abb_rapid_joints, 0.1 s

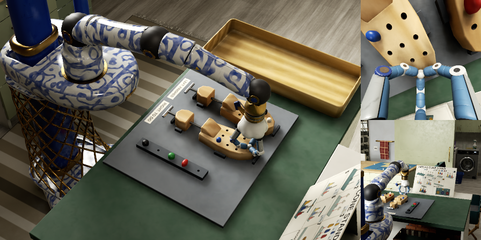R joints 6 67 22 44 -19 72 -21, 699 29 48, 0 2 -100, 86 50 1, 13, tips 0 -15 132, 13 7 132, -13 6 132. Torso joints 536. Base. Camera 1097 -1032 1357, -36 58 -73, 84 54 1
MoveAbsJ [5.6,66.7,21.6,43.5,-19.4,72.2,-20.8], vmax, fine, tool0;
g_MoveTo 12.8;
Set_thumb [0.0,-14.7,131.8];
Set_index [12.5,7.0,132.0];
Set_middle [-12.6,6.5,131.7];
Set_torso [536.0];
Set_base [0.0,0.0,0.0];

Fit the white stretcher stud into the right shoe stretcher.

MoveAbsJ [5.6,66.7,21.5,43.5,-19.4,72.1,-20.8], vmax, fine, tool0;
g_MoveTo 0.0;
Set_thumb [0.0,-13.1,130.9];
Set_index [9.8,5.6,130.1];
Set_middle [-10.5,5.9,130.3];
Set_base [-0.1,-0.2,0.0];
